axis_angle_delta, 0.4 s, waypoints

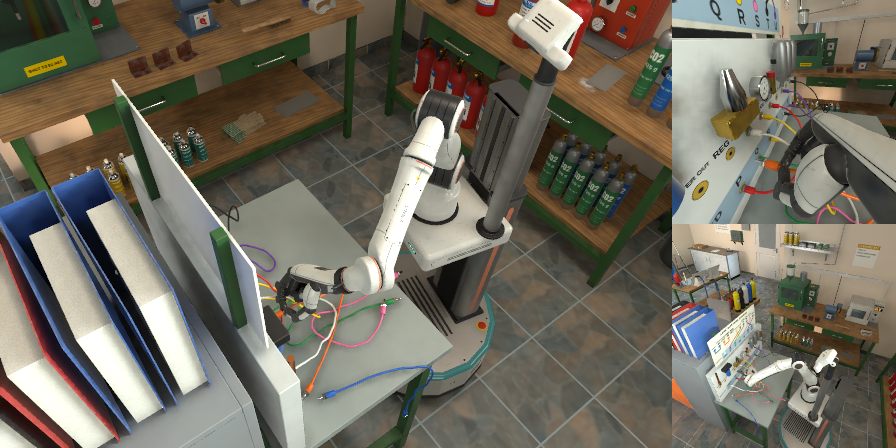R 652 247 187, 58 13 -80, 22 -98 0, 0, tips 25 58 156, 26 78 157, 9 64 89, -15 61 79, -31 59 72. Base. Camera 831 952 1409, -26 -58 -77, -92 39 1

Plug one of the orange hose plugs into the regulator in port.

position: 3.8 0.8 0.0; rotation: -0.26 -0.92 -0.28 0.5; thumb: 0.2 1.5 -0.9; index: 0.3 -1.5 -0.9; middle: 0.0 0.0 0.1; ring: 0.0 0.0 0.0; little: 0.1 0.0 0.0
base: 0.0 0.0 0.0
